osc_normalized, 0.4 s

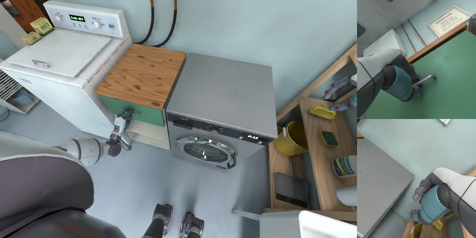R 631 -438 1081, 16 3 -99, 97 18 17, 27, tips 21 34 153, 30 82 154, 6 82 154. L 540 470 742, 97 1 -25, -25 0 -97, 0, tips 20 -48 152, 30 -60 152, 6 -59 151. Base. Head 17 58. Camera 142 21 1492, 50 15 -85, 30 -96 0

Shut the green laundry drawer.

[0.000, 0.000, 0.000, 0.000, 0.000, 0.000, 0.55, 0.000, 0.000, 0.000, 0.000, 0.000, 0.000, 0.000, 0.000, 0.000, 0.017, 0.004, 0.000, 0.000, 0.000, 0.000, 1.00, 0.000, 0.000, 0.000, 0.000, 0.000, 0.000, 0.000, 0.000, 0.000, 0.000, 0.000, 0.000, 0.000, 0.000]
